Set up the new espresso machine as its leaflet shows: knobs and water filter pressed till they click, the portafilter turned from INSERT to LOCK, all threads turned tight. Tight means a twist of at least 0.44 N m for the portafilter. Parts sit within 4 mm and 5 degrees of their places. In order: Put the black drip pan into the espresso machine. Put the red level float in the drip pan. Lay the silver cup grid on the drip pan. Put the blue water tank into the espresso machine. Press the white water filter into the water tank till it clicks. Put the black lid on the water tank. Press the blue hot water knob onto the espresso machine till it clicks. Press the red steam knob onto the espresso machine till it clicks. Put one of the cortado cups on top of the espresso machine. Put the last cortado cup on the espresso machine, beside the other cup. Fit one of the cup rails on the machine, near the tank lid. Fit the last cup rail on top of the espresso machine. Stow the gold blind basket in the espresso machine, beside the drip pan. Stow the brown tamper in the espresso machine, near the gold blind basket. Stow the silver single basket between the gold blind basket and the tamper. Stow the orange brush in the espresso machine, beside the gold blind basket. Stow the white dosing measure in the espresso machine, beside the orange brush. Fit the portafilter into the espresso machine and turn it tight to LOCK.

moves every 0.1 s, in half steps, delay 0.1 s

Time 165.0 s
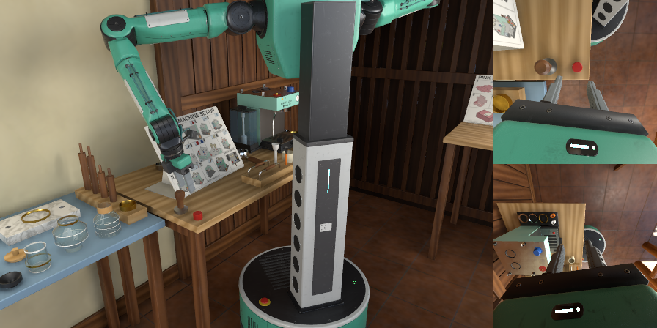C520 R609530747500600499588500453039e691475702 L450626538520596519570500428048e397508578

L514550504
L506524503500498500500
hold
hold
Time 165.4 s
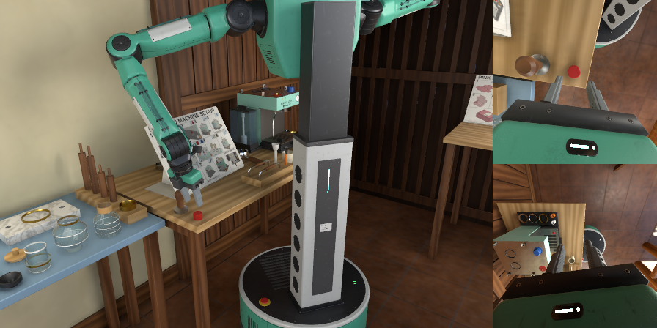C520 R609530746500600500588500453039e691475702 L454637538516597520578500437048e400519576

hold
L505518505
L507536509
L508546513
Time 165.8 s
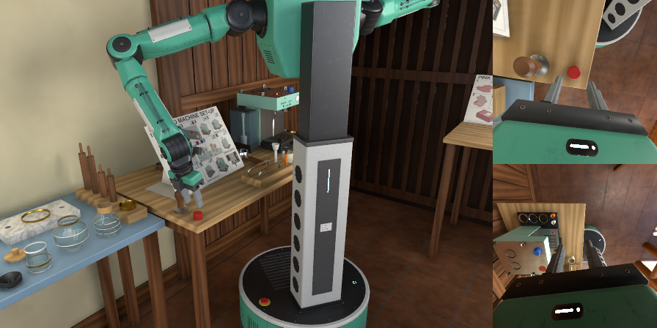C520 R609530746500600500588500453039e691475702 L454640539517596520578500437048e401522576

L507544511498500502500
L509538509
L507528505
L506522503
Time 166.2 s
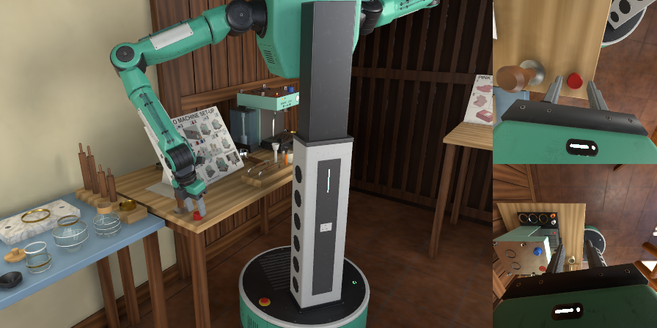C520 R609530747500600499588500453039e691475702 L456648541516597520578500437048e403527576

L504518502
L502512500
hold
L500500498
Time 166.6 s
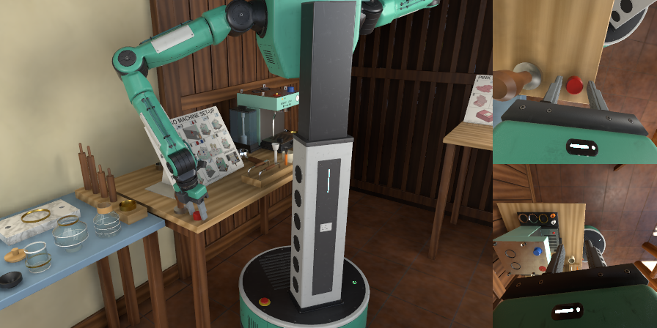C520 R609530747500600500588500453039e691475702 L456651542516597519578500437048e403530576

hold
L500498498500500500460
L500498498500500500460
L502500500500500500464
L502500500
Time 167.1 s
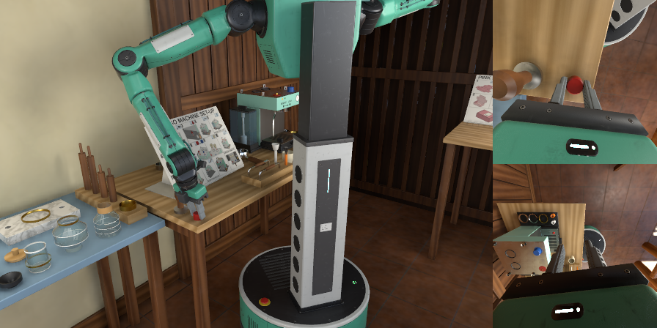C520 R609530746500600500588500453039e691475702 L456651542516597519578500437031e403529576

hold
hold
L500474498
L503452504
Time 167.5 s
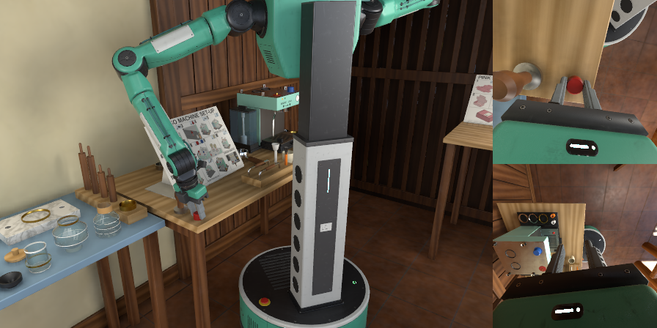C520 R609530746500600500588500453039e691475702 L456649542516597519578500437031e403528576

L514444530
L526452564
L535464589
L539474602
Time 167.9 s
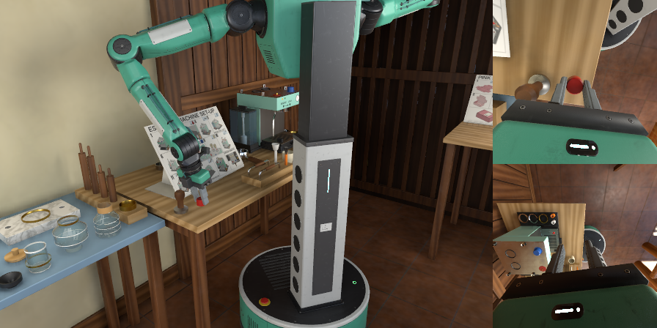C520 R609530746500600500588500453039e691475702 L459640551516597519578500437031e400520578

L541476606502500498500
L541476604
L541478604
L543478606e495504520
